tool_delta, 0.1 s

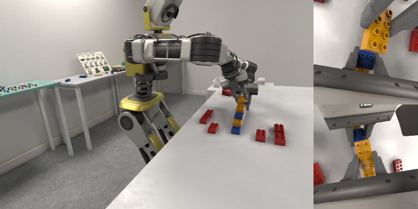R 375 276 848, 43 90 6, 81 -36 -46, 31. L 401 334 883, -28 84 -47, -87 0 50, 31. Base. Camera 373, -2 31 95, 100 7 0

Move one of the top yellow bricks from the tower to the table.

R498519503507500502490 L500500500500500500490 B500500500
